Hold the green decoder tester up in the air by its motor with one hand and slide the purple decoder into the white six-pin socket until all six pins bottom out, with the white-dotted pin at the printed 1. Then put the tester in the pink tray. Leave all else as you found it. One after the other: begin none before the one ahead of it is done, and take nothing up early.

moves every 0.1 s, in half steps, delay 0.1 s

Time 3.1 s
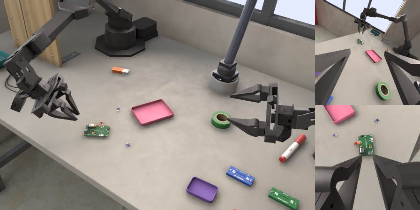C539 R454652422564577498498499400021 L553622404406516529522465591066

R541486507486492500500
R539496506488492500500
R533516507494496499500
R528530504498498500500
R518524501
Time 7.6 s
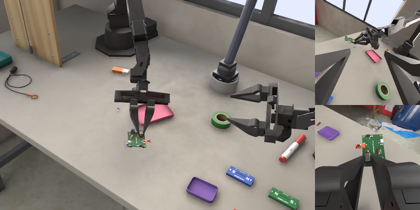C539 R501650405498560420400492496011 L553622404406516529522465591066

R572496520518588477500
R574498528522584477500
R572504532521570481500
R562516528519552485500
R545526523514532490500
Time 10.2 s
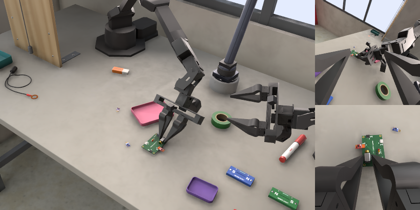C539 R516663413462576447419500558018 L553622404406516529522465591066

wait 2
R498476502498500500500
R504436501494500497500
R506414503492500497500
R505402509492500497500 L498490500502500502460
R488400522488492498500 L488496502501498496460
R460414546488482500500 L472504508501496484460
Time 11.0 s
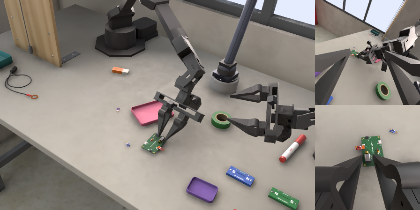C539 R516660414462576448419499558021 L553622404406516529522465591065

R432428570486470502500 L449516514503492468465
R411440585486464502500 L431526523508484453500
R401452597488460500500 L420534532511476445500
R398462607490456498500 L415536537509468443500
R401468612492456497500 L417544535495464442500
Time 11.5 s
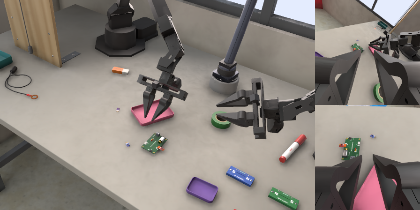C539 R503655427469573439410497543021 L544627407410537523505457590022

R405474614494456497500 L421552528473462443500
R418478606494460497500 L427554525464456446500
R434480595496466497500 L430556531468446450500
R452482573496476497500 L429548535472432463500
R468482549496484497500 L429544539476424474500
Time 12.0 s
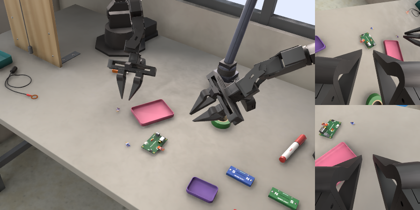C539 R486654449488573433401498516021 L530639412430571493464474590021

R481482529496490497500 L437540540474426484500
L450534536475436490500
L467524531479454495500
L480512523484470499500
L487500516491484503500
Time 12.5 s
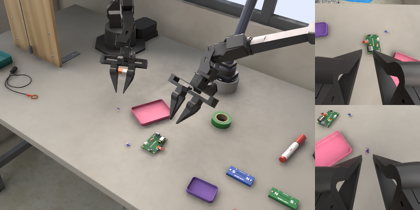C539 R482655456493574433400499509021 L521648417453576456426493567021

L490492511495492503500
hold
L491486505
hold
R498484488494502499500 L486490500501498504500
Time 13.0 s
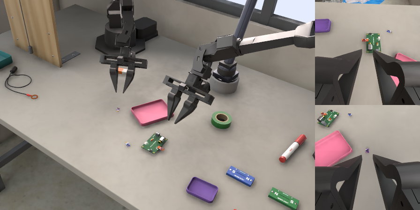C539 R482655456494574433400499509021 L520651419459574447420498559021

R497492471496506499500 L479496495501496506500
R495504457496510497500 L470506485503494507500
R492518446500512498500 L463518478503492507500
R494526450 L460526473503492507500
R497528459502504498500 L462530474501492506500
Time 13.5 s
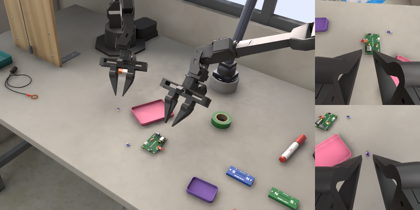C539 R481656452492574434401500512021 L517653418460574446418497557021

R499522467 L467530476
R500512476 L475528482
R501502480 L480520487
L485510494501500504500
L486500496
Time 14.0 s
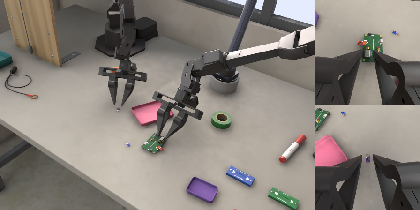C539 R481662448491576436401500514021 L513662414461574445416497554021

hold
hold
R500508502502500500500 L492498497500502502500
R496524512504498499500 L494502497500502500500
R496526510 L496504497
R493520505502498500500
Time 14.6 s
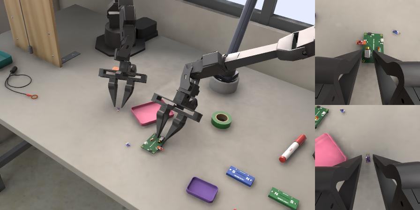C539 R481664448491577436401501514021 L513663413461574445416496555021

hold
R496506499
L497504495500502500479
hold
hold
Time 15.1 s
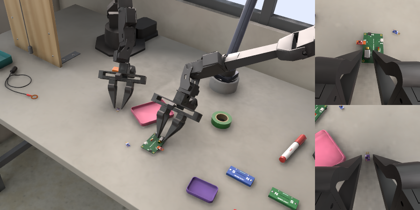C539 R481665448492577436401500513021 L512663413461574445417496555015

hold
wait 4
R496506501502502500500 L491444503501500506500
L485396508504500511500
L484370510504500513500
R496506501502502500479 L482356513
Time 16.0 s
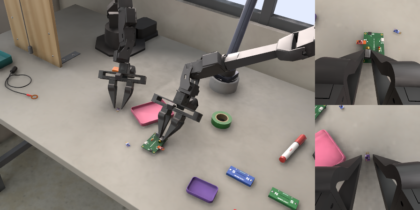C539 R481665448492577436401500513021 L513662413462574445417499555011

L484378512
hold
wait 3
L489438506
R496500499500502500500 L487436506504504515500
R499470496494500501500 L483434503502512523500
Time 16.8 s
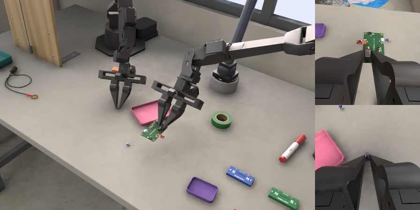C539 R481665448492577436401500513008 L512652414461574445417497555011

R502434490488500502500 L478430500501526533500
R515400484480502499500 L475426504499544542500
R529374480474504496500 L472416510498562548500
R544380481475510492500 L469402517498576550500
R553394484479512491500 L472394526499586546500
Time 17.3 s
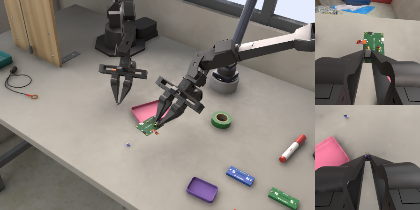C539 R482657448491574434401499513008 L509648414440565454430485570011

R556406489482514489500 L481396531498590536500
R558412493484514487500 L492402535498590526500
R558412493486514486500 L502404537508580515500
R559408495486512486500 L511402534519568505500
R559410497488512486500 L517400531517562497500
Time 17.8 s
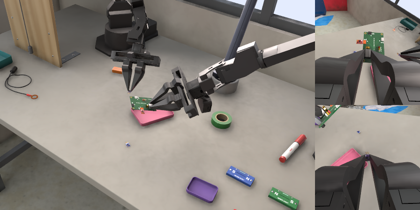C539 R491645447489570430403506522008 L505637421414551498483475595011

R557412499490510486500 L522400526505562493500
R557414499490510484500 L523404522488562488500
R559412501493510483500 L524418512469564477500
R562408502495510481500 L530430505457558467500
R568404505495510481500 L533432499448548461500
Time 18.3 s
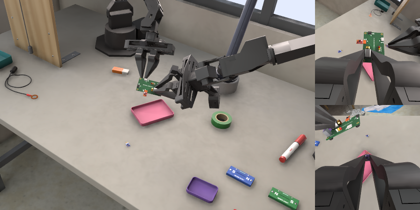C539 R501635448488570430405513529008 L509629427429562534520472594011

R570402507497510479500 L531438497447536463500
R567402511497508479500 L523450496456522471500
R558412503499508482500 L515460494469512481500
R537438486500506486500
R517464470502504490500 L500476498
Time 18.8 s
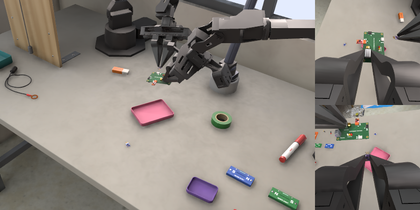C539 R513623450491573433409521536008 L515621427456586526538492592011

R503482466
R497490471 L497480504
R497486483 L498474502
R497484491 L498470502
L498468502501500506500
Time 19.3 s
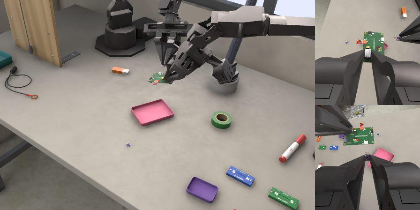C539 R515620446492575434410524538008 L516620426458588523539494592011

hold
hold
R503486496496500497500 L500472512
R504486499497500495500 L502470525503502507500
L503472529503504507500
R506486499 L502472527
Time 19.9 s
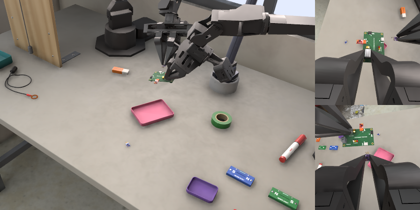C539 R515620446493575435411524538008 L516620428459588523539494592011

L499472518
R504486499 L498472512
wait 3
L496472501503500507500
L494470499
hold
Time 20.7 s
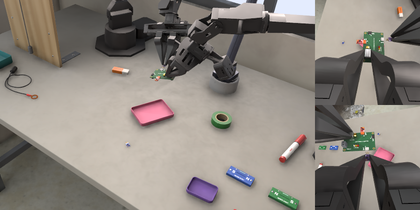C539 R515621446493575435411525538008 L517620430459588524540494591011

L494470497503500507500
hold
hold
hold
L496474499501502506500
hold
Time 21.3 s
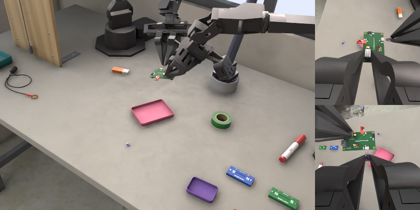C539 R515621446493575435411525538008 L517619430459588525541493591011

R503484496 L497474508501504506500
R501484496 L498474514501504506500
L499474520
L500474522501504506500
L501476518501504506500
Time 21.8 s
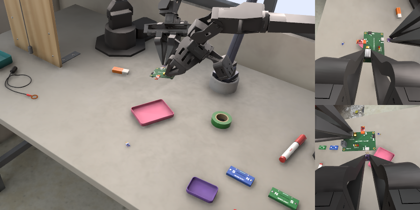C539 R515621446493576435411525538008 L517619431459588525542494590011

L501476518
R499482494
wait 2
L499478504501500504500
L497480491499498504500
L498482489500496502500
L498482488
L498482489499496504500
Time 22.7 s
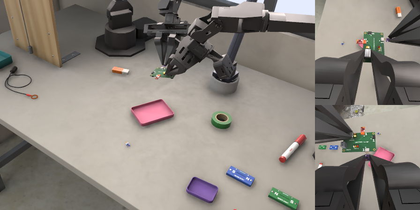C539 R515621446493576435411525538008 L517619431459588524542494591011

hold
L499480496499498504500
L498480498
hold
hold
L499480504501498504500
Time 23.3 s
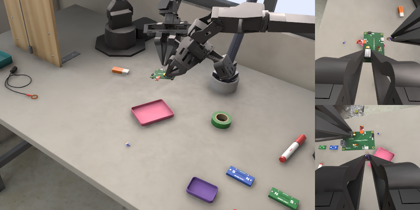C539 R515621446493576435411525538008 L517619430459588523541495591011

L501480506504498503500
L504480513
L505480517
L505480519503502505500
L505480519501504504500
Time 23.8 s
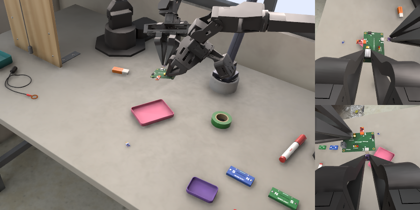C539 R515621446493576435411525538008 L517619431460589523539494592011

L505480517
L505478517
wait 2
R497482493494500499500 L507478519503504505500
R495482493 L508478526503506505500
R493480491494502499500 L511480534
R491480491 L512480540504510503500
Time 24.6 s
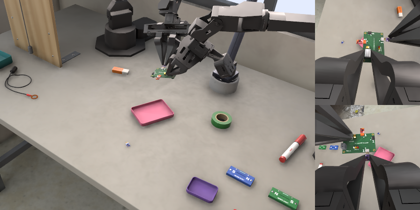C539 R515621446493576435411525538008 L517619431460589523540494592011

R490480488494502501500 L513480545
R488480488 L515480547506510503500
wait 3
R495482493 L506478525503506505500
R501484496496500499500 L501478508503502505500
R504484499496498499500 L498478500501500504500
R504486499 L497480495501498504500
R506486499
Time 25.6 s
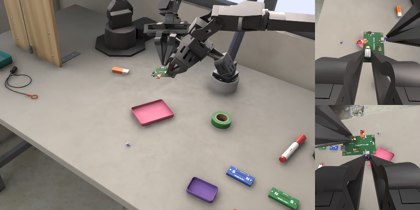C539 R515621446493576435411525539008 L518619432460589523541494591011

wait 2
R504484499496500497500 L500476498501500504500
R502482500496500497512 L502474502
R500482500
L502472502501500506500
hold
R500480502 L502474502
R502468523 L499478504
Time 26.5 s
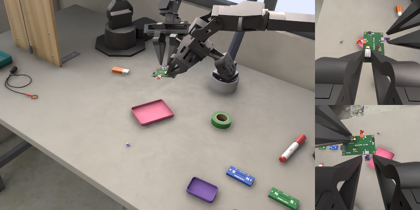C539 R515621446493576435411525539020 L518620432461589523541494591011

R501456545496500497500 L497490504503504505500
R481450566496500497500 L491522507506518503500
R454450574497500495500 L484558510510534502500
R432460572 L474586508512544504500
R418468566 L468594509515548506500
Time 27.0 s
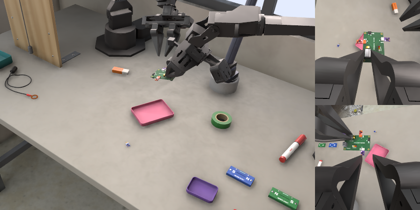C539 R512617455493577436411524539020 L517624434463588530552493585011

R413478561496500497500 L462588508518548513500
R415482559494500497500 L460582510519548517500
R416486557 L458576509519544523500
R418486558492502497500 L458570509518542525500
R427488551 L460558510518534525500
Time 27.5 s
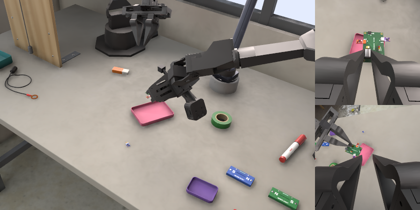C539 R496617467493577437411524538020 L511644436470581551579491560011

R438488543492504499500 L464546508517526523500
R455488529 L473528506513518518500
R471488520492502499500 L479512503
L484498501505504509500
hold
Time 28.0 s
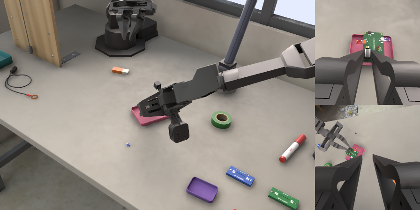C539 R486616474492576435411524540020 L507654438472574562589495545011

R495488503
hold
L488484498
L493498503501500504500
L499514506500498502500
L501526506
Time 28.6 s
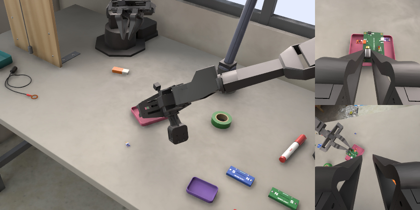C539 R486617474492576435411524540020 L507655438472573562589496545011

L503532509
L501530508500500502500
L501524506
L499516504
L499510504
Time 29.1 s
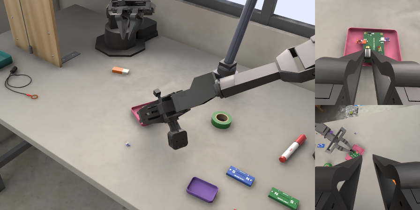C539 R486617474492576435411524540020 L507662438472574561589496545011

hold
hold
hold
L492472501501500506500
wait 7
L492472501501500506510
L492472501501500506509
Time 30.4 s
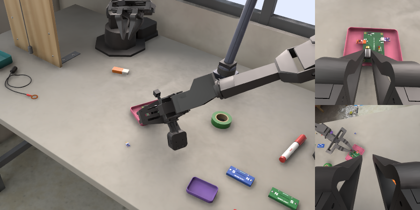C539 R486617474492576435411524540020 L507662439471573562589497546011

hold
hold
L494464499499500504500
L497438495
L500406488501500508500
L504374474502500512500
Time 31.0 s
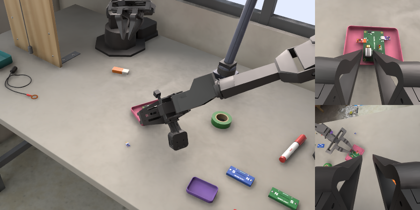C539 R486617474492576435411524540020 L508662438473574561589495546020

L508352463
L513360458
L514382462
L511406471
L507424481
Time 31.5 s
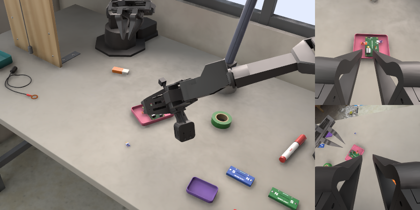C539 R486617474492576435411524540020 L510647432471573562589497546020

L504438488
hold
L501448496
hold
hold
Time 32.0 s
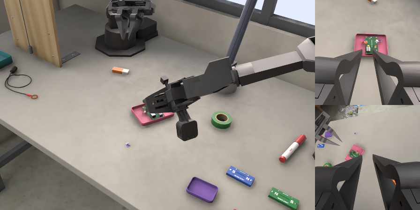C539 R486617474492576435411524540020 L511644431471573562589496546020

hold
hold
hold
hold
hold
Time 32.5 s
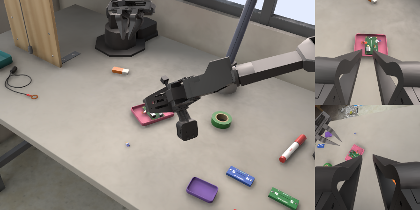C539 R486617474492576435411524540020 L511644431471573562589496546020

done
